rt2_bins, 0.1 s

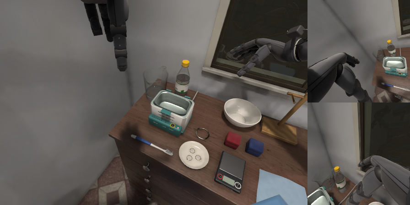R 523 -437 1064, 33 56 -76, 91 -41 9, 96, tips 17 -10 123, 29 104 124, 6 104 125, -18 104 121. L 430 -33 1217, 0 0 -100, -100 0 0, 96, tips 17 13 122, 29 -106 123, 6 -107 125, -13 -41 67. Camera 136 -23 1360, 67 -18 -72, -26 -96 0

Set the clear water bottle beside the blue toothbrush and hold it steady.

0 139 127 114 144 123 118 0 128 128 128 128 128 128 128 128 128 128 128 128 128 128 128 128 128 128 0 128 128 128 128 128 128 128 128 128 128 128 128
